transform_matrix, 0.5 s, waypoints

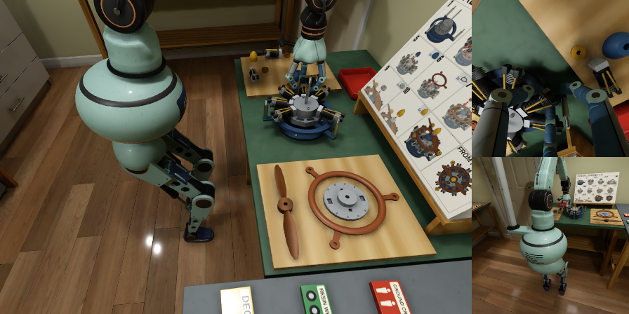R 441 -73 871, -2 -5 -100, 95 32 -4, 38, tips 0 -27 147, 23 13 147, -23 14 146. Base. Camera 194 -765 1342, 3 67 -74, 100 -8 -4
matrix: -0.319 0.947 -0.023 0.441 0.947 0.318 -0.046 -0.073 -0.036 -0.036 -0.999 0.871; gripper: 0.038; thumb: 0.000 -0.027 0.147; index: 0.023 0.013 0.147; middle: -0.023 0.014 0.146
base: 0.000 0.000 0.000

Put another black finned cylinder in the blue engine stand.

matrix: -0.336 0.942 -0.020 0.442 0.941 0.335 -0.046 -0.071 -0.036 -0.034 -0.999 0.918; index: 0.024 0.013 0.147; middle: -0.024 0.014 0.147
